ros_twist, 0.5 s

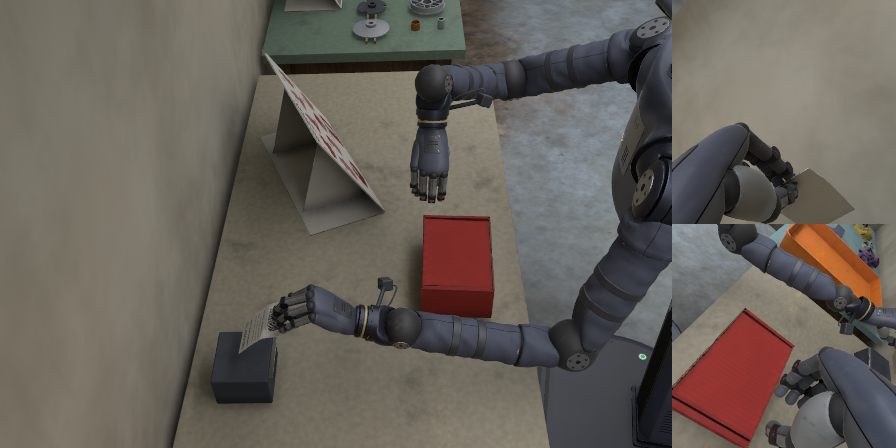R 473 20 200, 2 -14 -99, -14 98 -14, 25, tips 15 27 124, 21 68 125, 4 67 125, -12 68 122, -27 70 110. L 701 394 185, 91 18 -38, -38 -7 -92, 0, tips 15 -41 124, 22 -51 125, 5 -52 125, -12 -47 121, -27 -49 109. Base. Camera 314 1213 1251, 22 -69 -69, -97 -25 -7

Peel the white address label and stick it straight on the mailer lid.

right_twist: {linear: {x: 0.000, y: 0.000, z: 0.000}, angular: {x: 0.00, y: 0.00, z: 0.00}}
right_gripper: {position: 0.025}
right_thumb: {thumb_x: 0.000, thumb_y: 0.000, thumb_z: 0.000}
right_index: {index_x: 0.000, index_y: 0.000, index_z: 0.000}
right_middle: {middle_x: 0.000, middle_y: 0.000, middle_z: 0.000}
right_ring: {ring_x: 0.000, ring_y: 0.000, ring_z: 0.000}
right_little: {little_x: 0.000, little_y: 0.000, little_z: 0.000}
left_twist: {linear: {x: -0.001, y: 0.012, z: -0.015}, angular: {x: -0.03, y: 0.04, z: 0.05}}
left_gripper: {position: 0.000}
left_thumb: {thumb_x: 0.001, thumb_y: 0.002, thumb_z: 0.000}
left_index: {index_x: 0.001, index_y: 0.003, index_z: -0.002}
left_middle: {middle_x: 0.000, middle_y: 0.000, middle_z: 0.000}
left_ring: {ring_x: 0.000, ring_y: 0.000, ring_z: 0.000}
left_little: {little_x: 0.000, little_y: 0.000, little_z: 0.000}
cmd_vel: {linear: {x: 0.000, y: 0.000}, angular: {z: 0.000}}
